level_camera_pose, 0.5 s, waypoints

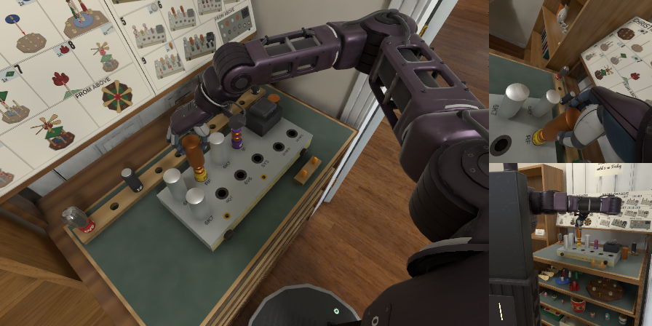R -116 427 332, -3 100 -1, -99 -3 -17, 31, tips 12 16 104, 20 60 105, 5 61 105, -9 36 47, -18 35 43. Base. Camera 614, -1 83 56, 100 1 0
R471607333497600499401497483031t500500500i500500500m500500500r500500500l500500500 B500500500

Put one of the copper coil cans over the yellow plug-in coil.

R471615333496600499402496483016t501515497i499493498m501492497r500499500
